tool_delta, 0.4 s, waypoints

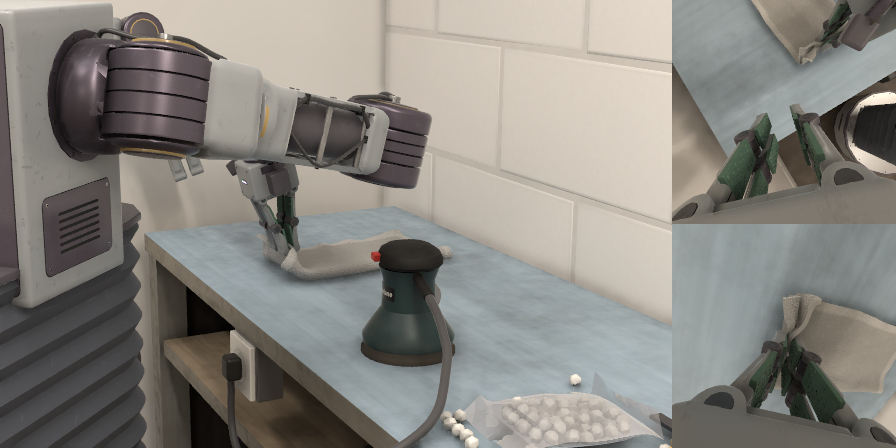R -85 466 1765, 20 97 14, 84 -24 48, 6. L -256 365 1879, 32 95 -2, 17 -8 -98, 28. Camera 518, 0 24 97, 100 0 0

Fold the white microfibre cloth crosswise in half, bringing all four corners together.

R500513491499500500498 L500500500
